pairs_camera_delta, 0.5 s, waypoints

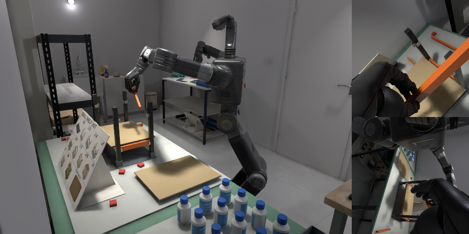R 138 -384 1839, -55 83 -1, 30 19 -94, 96, tips 15 -12 123, 21 106 124, 4 106 125, -13 107 121, -27 101 104. L -241 -151 1354, 6 93 37, 95 -16 26, 6, tips 15 -34 124, 24 -55 125, 5 -54 125, -9 -40 61, -19 -36 57. Base. Camera 598, 0 -95 -30

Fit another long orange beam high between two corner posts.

R: position x=-1 y=+0 z=+0 thumb thumb_x=+0 thumb_y=+0 thumb_z=+0 index index_x=+0 index_y=+0 index_z=+0 middle middle_x=+0 middle_y=+0 middle_z=+0 ring ring_x=+0 ring_y=+0 ring_z=+0 little little_x=-1 little_y=+3 little_z=-2 | L: position x=-80 y=+31 z=-76 rotation rx=-14.2 ry=-7.8 rz=-5.7 grip=-6 thumb thumb_x=+2 thumb_y=-20 thumb_z=-7 index index_x=-2 index_y=+10 index_z=-4 middle middle_x=+1 middle_y=+9 middle_z=-4 ring ring_x=+0 ring_y=+0 ring_z=+0 little little_x=+1 little_y=+0 little_z=+0 | base forward=+0 left=+0 turn_left=+0.0
